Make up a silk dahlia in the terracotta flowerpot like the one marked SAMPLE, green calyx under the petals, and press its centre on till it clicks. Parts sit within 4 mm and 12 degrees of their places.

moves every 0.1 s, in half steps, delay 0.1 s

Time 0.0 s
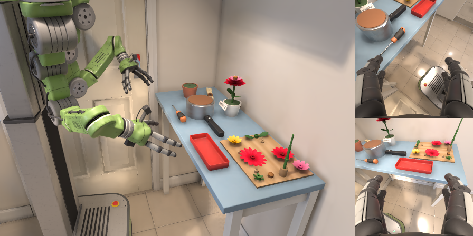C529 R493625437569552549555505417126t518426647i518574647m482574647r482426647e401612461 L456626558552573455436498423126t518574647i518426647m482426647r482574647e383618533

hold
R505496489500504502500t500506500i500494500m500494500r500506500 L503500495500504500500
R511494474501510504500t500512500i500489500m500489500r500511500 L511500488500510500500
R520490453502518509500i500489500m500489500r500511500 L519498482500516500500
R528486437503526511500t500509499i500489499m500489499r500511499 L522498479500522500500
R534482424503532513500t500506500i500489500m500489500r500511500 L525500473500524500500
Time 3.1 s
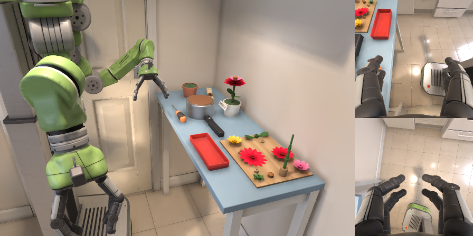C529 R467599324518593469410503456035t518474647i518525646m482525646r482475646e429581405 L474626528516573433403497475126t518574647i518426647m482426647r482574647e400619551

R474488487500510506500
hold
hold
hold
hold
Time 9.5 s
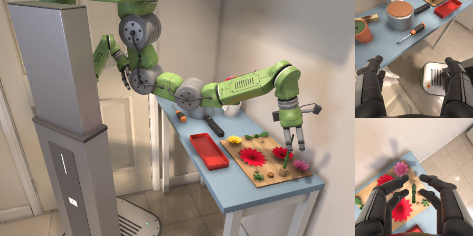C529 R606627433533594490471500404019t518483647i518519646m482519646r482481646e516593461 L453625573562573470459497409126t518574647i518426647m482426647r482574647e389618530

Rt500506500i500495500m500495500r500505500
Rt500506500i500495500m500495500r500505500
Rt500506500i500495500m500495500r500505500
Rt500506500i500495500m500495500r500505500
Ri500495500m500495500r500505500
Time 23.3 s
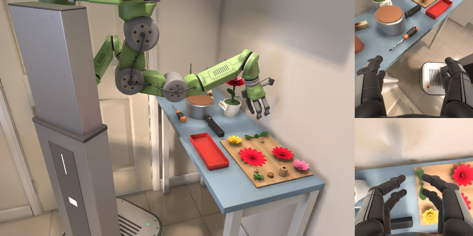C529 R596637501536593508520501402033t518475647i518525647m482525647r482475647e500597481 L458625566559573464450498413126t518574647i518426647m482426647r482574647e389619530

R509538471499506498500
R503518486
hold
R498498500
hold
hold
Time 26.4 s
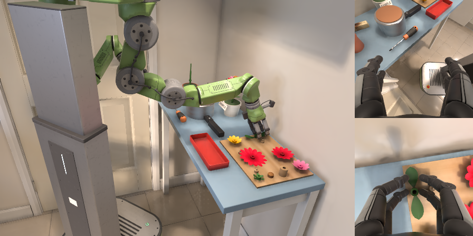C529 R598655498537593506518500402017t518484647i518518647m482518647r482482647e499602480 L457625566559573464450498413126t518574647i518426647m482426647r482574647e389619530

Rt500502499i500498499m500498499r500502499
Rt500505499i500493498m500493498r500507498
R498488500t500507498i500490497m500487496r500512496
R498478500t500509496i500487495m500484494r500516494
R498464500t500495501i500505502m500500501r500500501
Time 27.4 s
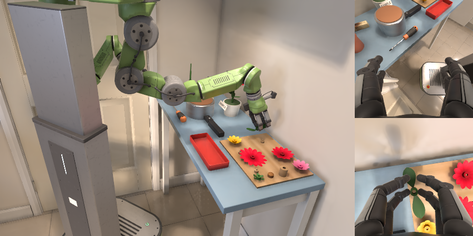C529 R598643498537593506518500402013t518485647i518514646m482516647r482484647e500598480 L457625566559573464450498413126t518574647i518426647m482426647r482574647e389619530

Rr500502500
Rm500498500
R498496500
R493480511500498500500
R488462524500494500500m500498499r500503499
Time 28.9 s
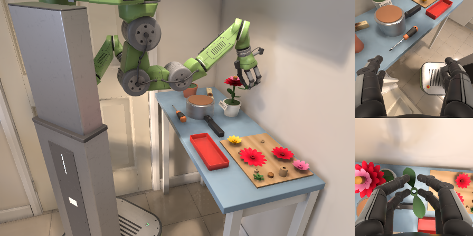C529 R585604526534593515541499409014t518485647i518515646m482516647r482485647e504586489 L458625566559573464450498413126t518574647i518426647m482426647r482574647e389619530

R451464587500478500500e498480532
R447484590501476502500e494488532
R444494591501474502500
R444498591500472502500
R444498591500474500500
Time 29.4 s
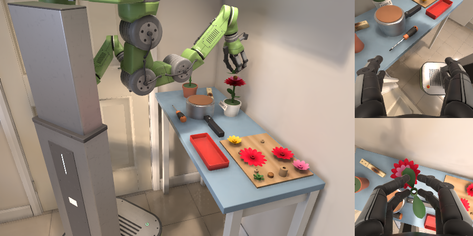C529 R573596549530593521559499419014t518485647i518515646m482515646r482484646e503582498 L457625566559573464450498413126t518574647i518426647m482426647r482574647e389618529

R442498591502478500500r500504500
R441498588502478500500
R439498588500476500500m500496499
R437500585500476500500
R435498585502476500500
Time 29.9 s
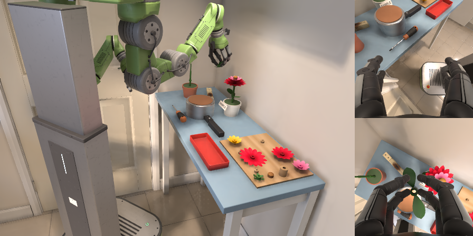C529 R557596574525593526575498434014t518485647i518515646m482515646r482485647e500579508 L457625566559573464450498413126t518574647i518426647m482426647r482574647e389618529

R436500583501476502500
R433500584502476500500r500504498
R432500582502478500500e488492548
R432498580500478500500e488492548
R432498580500480500500e486488548
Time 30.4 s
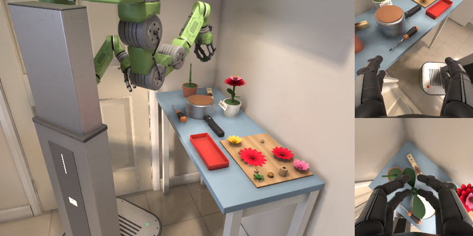C529 R540597597518594530588499452014t518485647i518515646m482515646r482485647e496576519 L457625566559573464450498413126t518574647i518426647m482426647r482574647e389619529

R433502576502482500500e482488545
R446516559502488500500e486500532
R466530537502492500500r500504499e489512520
R483534516e494518507
R495526503m500495500e498518500
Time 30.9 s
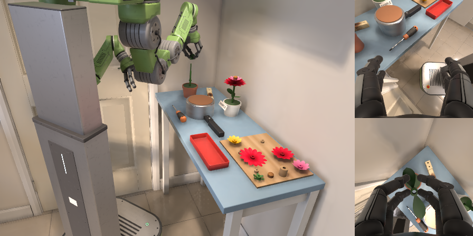C529 R525601615513594532593499465014t518485647i518515646m482515646r482485647e492575530 L457626566559573464450498413126t518574647i518426647m482426647r482574647e389619529

R501514496
R501506496m500495499
hold
hold
Rm500495498
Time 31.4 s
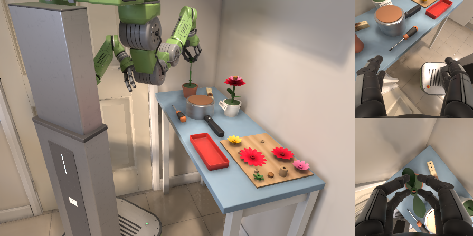C529 R525604616513594532594499465014t518485647i518515646m482515647r482485647e492577529 L457625566559573464450498413126t518574647i518426647m482426647r482574647e389619529

hold
R501498496r500505499
Rm500496498r500505498
hold
hold
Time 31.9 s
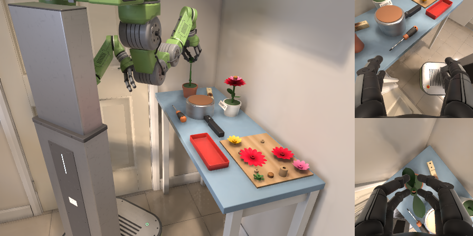C529 R525604616513594533594499465014t518485647i518515646m482515647r482485647e492577529 L457625566559573464450498413126t518574647i518426647m482426647r482574647e389619530

Rm500495498r500505498
hold
R499502496
R501504496m500495498
R500506498
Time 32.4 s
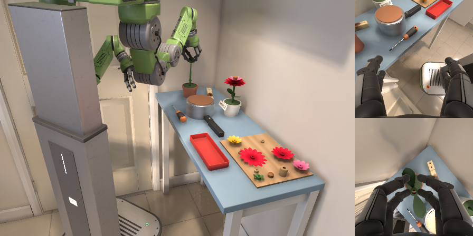C529 R525605616513594532594499465014t518485647i518515646m482515647r482485646e492578529 L457625566559573464450498413126t518574647i518426647m482426647r482574647e389619530

R500506498
R499508498
R499506498m500495498
hold
R499500498r500505499
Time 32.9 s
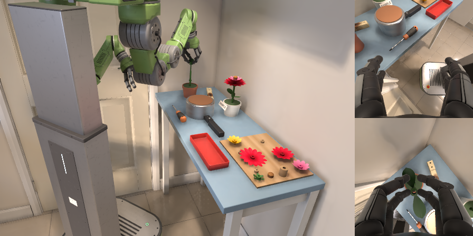C529 R525607616513594532594499465014t518485647i518515646m482515647r482485646e492579529 L457625566559573464450498413126t518574647i518426647m482426647r482574647e389619530

hold
Rm500495498
hold
R500506498
R500524498
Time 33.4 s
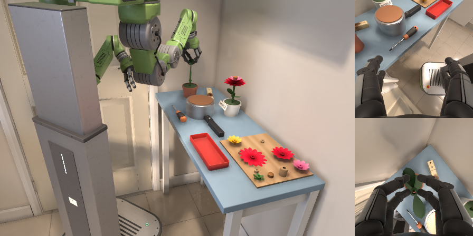C529 R525607616513594533594499465014t518485647i518515646m482515646r482485647e492579529 L457625566559573464450498413126t518574647i518426647m482426647r482574647e389619530

R499540498
R499548498
R499550498
R499550498
R499548498
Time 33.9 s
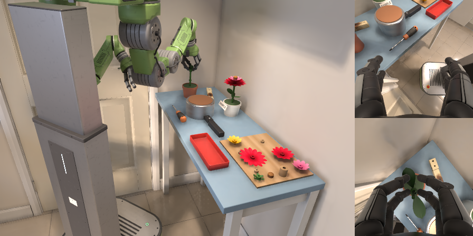C529 R525619616513594532594499465014t518485647i518515646m482515646r482485647e491584527 L457625566559573464450498413126t518574647i518426647m482426647r482574647e389619530

R500544498r500506498
R499540498
R499530498m500495499
R499518498
R500506498
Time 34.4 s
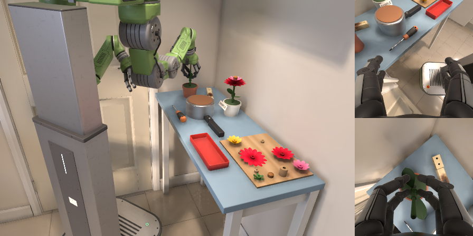C529 R525630616513594532594499465014t518485647i518515646m482515646r482485647e491590525 L457625566559573464450498413126t518574647i518426647m482426647r482574647e389619530

Rm500495499
hold
hold
Rt500499500i500501501m500496499r500505498
Rt500494500i500507501m500502499r500498498
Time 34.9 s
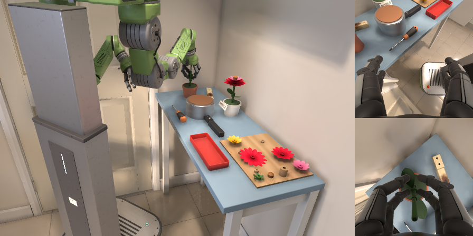C529 R525630616513594532594499465014t518485647i518515646m482515647r482485647e491590525 L457625566559573464450498413126t518574647i518426647m482426647r482574647e389619530

Rt500491500i500510501m500507499r500494498
Ri500508500m500508498r500492498
Rm500508500r500492500
Rr500495502
Rm500502501
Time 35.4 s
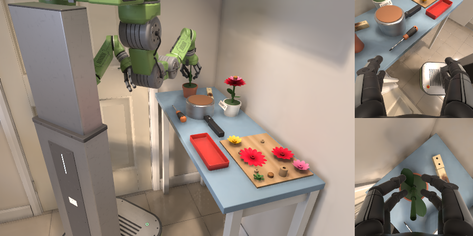C529 R525630616513594532594499465032t518476647i518524647m482523646r482477645e491590525 L457625566559573464450498413126t518574647i518426647m482426647r482574647e389619530

R499490498
R499476498
R499458498
R499444498
R500432498
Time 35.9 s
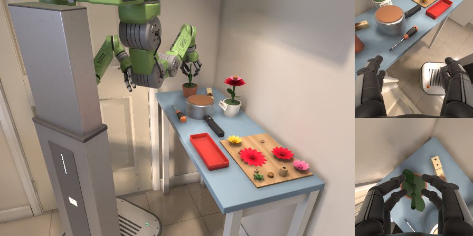C529 R525624616513594533594499465032t518476647i518524647m482524646r482476647e491588525 L457625566559573464450498413126t518574647i518426647m482426647r482574647e389619530

R500426498
R499426498
R498428500
R500440500
R500454498
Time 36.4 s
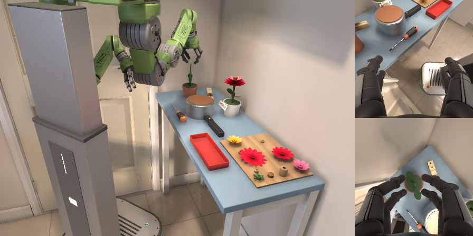C529 R525605616513594533594499465032t518476647i518524647m482524646r482476647e492578528 L457625566559573464450498413126t518574647i518426647m482426647r482574647e389619530

R499474498
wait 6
Rt500499500i500501500m500501500r500499500
Rt500490503i500510503m500510503r500490503
Rt500477504i500527504m500527504r500473504
Rt500462502i500541501m500541502r500459501
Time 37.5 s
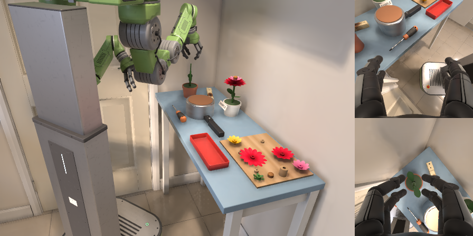C529 R525601616513594532594499465036t518474647i518526647m482526647r482474647e492574530 L457625566559573464450498413126t518574647i518426647m482426647r482574647e389619530

Rt500459497i500540497m500540497r500460497
Rt500472496
Ri500513497
hold
hold
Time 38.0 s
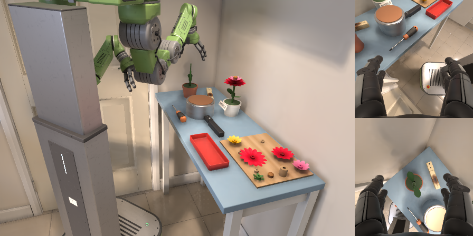C529 R525601616513594532594499465126t518427647i518572647m482572647r482428647e492574530 L457625566559573464450498413126t518574647i518426647m482426647r482574647e389619530

R517496482500504500500t500508500i500497500m500496500r500503500
R538496464500510500500t500513500i500491500m500490500r500509500
R559496447500518500500t500511499i500489499m500488500r500511499
R572494436500522500500t500508499i500490499m500489500r500510499
R578494429500524500500t500505499i500490499m500489499r500510499
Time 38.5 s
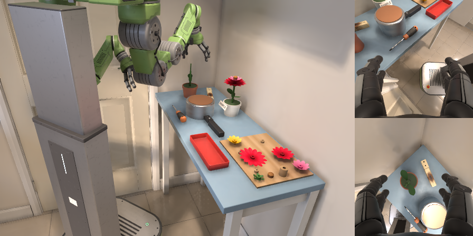C529 R534600608516594531590499456109t518438647i518564647m482562647r482437647e496575524 L457625566559573464450498413126t518574647i518426647m482426647r482574647e389619530

R581494425500524500500t500505500i500488500m500489500r500512500
R579496425500524500500t500505500i500488500m500488500r500513500
R577496422498524500500t500506500i500487500m500487497r500513499
R574494420498524500500t500507500i500488495m500488494r500513494
R571494415500524498500t500508500i500488490m500487488r500513488
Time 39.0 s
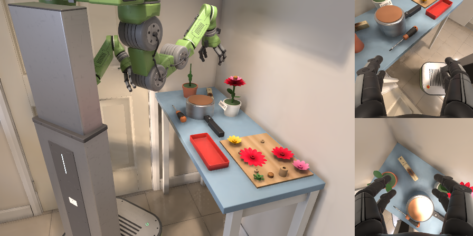C529 R554599590521594528579500439087t518446647i518549646m482547646r482452646e501576516 L457625566559573464450498413126t518574647i518426647m482426647r482574647e389619530

R566496411500524498500t500508500i500487485m500488487r500513486
R560498408498524500500t500509496i500489489m500489490r500511490e517506467
R556498407498524500500t500509492i500489493m500490495r500510495e517508467
R554498406498524500500t500509488i500490497m500491498r500510498e513506466
R551498404498524500500t500512487i500494499m500494499r500506499e509504465
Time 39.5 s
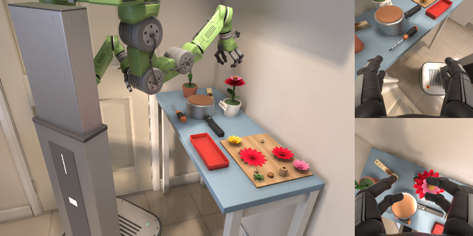C529 R571599566527593523564500423054t518459643i518530632m482528631r482471631e505577506 L457625566559573464450498413126t518574647i518426647m482426647r482574647e389619530

R545498402500526500500t500511492i500495500m500495500r500505500e507504465
R540504399500526500500t500509496i500496500m500497500r500503500e505508464
R538508398498524500500t500506499i500497500
R532518397498524500500t500505500
R528526398498526500500t500504500
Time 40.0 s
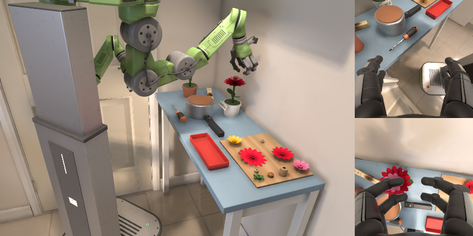C529 R584600539531594516545500411031t518474631i518521631m482521631r482479631e507579495 L457625566559573464450498413126t518574647i518426647m482426647r482574647e389619530

R521534398498526500500t500505498i500495498m500495498r500505498
R519538400500524500500t500502500i500499500m500499500r500500499
R517542401500524500500t500503499i500495498m500495498r500504498
R517542401499524498500t500500501i500502501m500502501r500498501
R515542401499524498500r500498501
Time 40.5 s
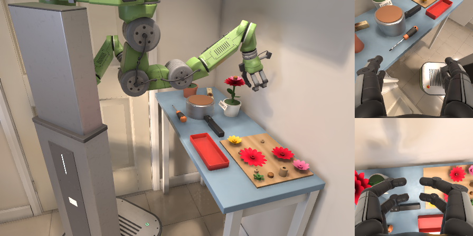C529 R591609512534594509524501403023t518479630i518518630m482518630r482481630e504585485 L457625566559573464450498413126t518574647i518426647m482426647r482574647e389619530

R513540400498524500500
R509540399500524500500
R503540400500524500500
R496542400498524500500
R492542399498524500500
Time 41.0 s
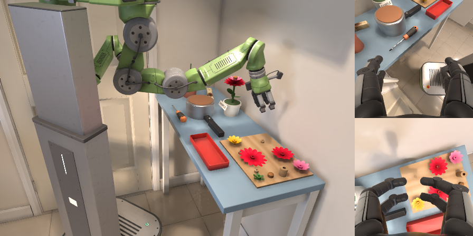C529 R594621485535594501502501400024t518480631i518520630m482520631r482480630e501591478 L458625566559573464450498413126t518574647i518426647m482426647r482574647e390619530

R490540401499524498500
R488540400499526498500
R484542401498524500500
R480542400498522500500
R475540401500520500500
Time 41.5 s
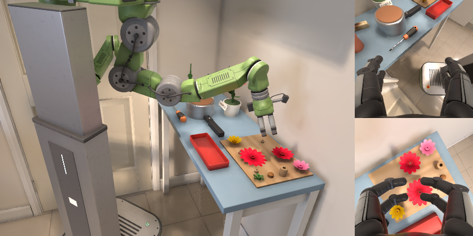C529 R592632458535594493479500402024t518479631i518520630m482520631r482480630e497596472 L457625566559573464450498413126t518574647i518426647m482426647r482574647e390619530

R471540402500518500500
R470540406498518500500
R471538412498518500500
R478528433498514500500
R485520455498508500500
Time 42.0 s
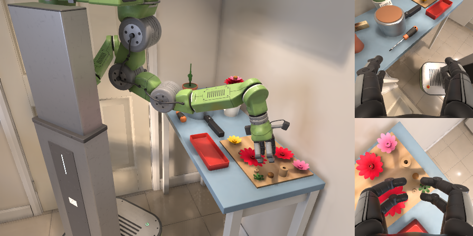C529 R585643432533594487463500407024t518479631i518520630m482520631r482480630e494600467 L457625566559573464450498413126t518574647i518426647m482426647r482574647e390619530

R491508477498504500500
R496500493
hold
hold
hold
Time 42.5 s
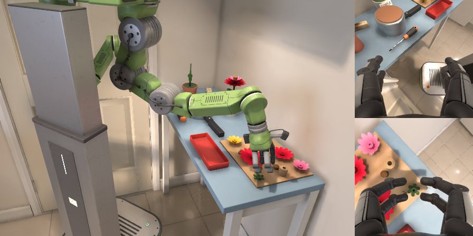C529 R583646426532594485459500409024t518479631i518520630m482520631r482480630e493601466 L457625566559573464450498413126t518574647i518426647m482426647r482574647e390619530

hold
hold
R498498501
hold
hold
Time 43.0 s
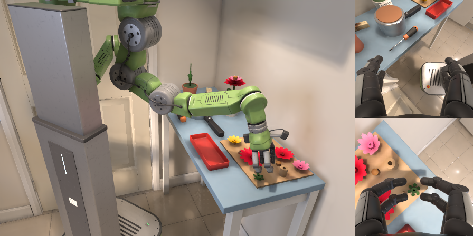C529 R583646426532593485459500409024t518479631i518520630m482520631r482480630e493601466 L457625566559573464450498413126t518574647i518426647m482426647r482574647e390619530

hold
R496516501e493494502
R496534501
R496540501
R498538501
R498532501
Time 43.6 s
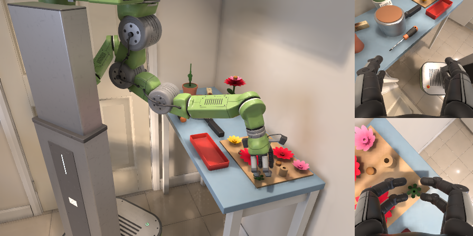C529 R583652426532594485459500409024t518479631i518520630m482520631r482480630e492601466 L457625566559573464450498413126t518574647i518426647m482426647r482574647e389619530

R498522501
R498512500500498498500
hold
R496498499
hold
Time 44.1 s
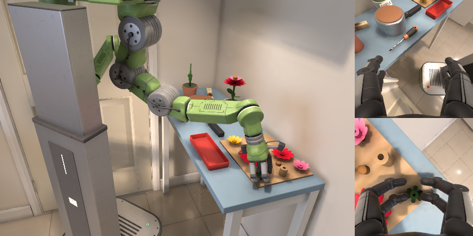C529 R583658426533593486460500408024t518479631i518520630m482520631r482480630e492603467 L457625566559573464450498413126t518574647i518426647m482426647r482574647e389619530

hold
R498498500
Rt500504500i500497500m500497500r500502500
Rt500506500i500495500m500495500r500505500
Rm500495500
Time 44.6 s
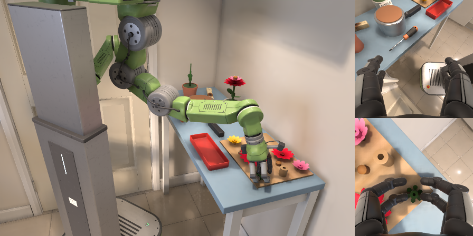C529 R583657426533593486460500408023t518480631i518520631m482520631r482480630e492603467 L457625566559573464450498413126t518574647i518426647m482426647r482574647e389619530

Rt500504500i500495500m500495500r500505500
Rt500503500i500495500m500495500r500505500
Ri500495500m500495500r500505500
Rt500503500i500495500m500498500r500502500
Rt500503500i500495500m500500499r500500499
